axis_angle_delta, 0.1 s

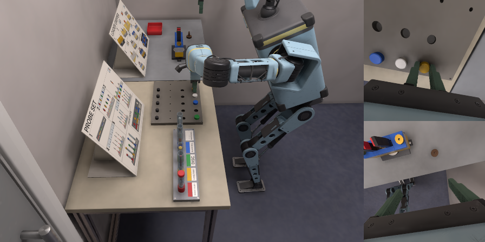R 380 -441 218, 0 0 -100, 0 -100 0, 110. L 433 71 14, 0 0 -100, 0 -100 0, 24. Base. Camera 516 1237 935, -1 -71 -70, -100 2 0

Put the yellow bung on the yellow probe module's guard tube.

right position: 0.0 0.0 0.0
left position: 0.0 0.1 2.1; rotation: -0.10 -0.93 -0.35 0.1; gripper: 0.0
base: 0.0 0.0 0.0
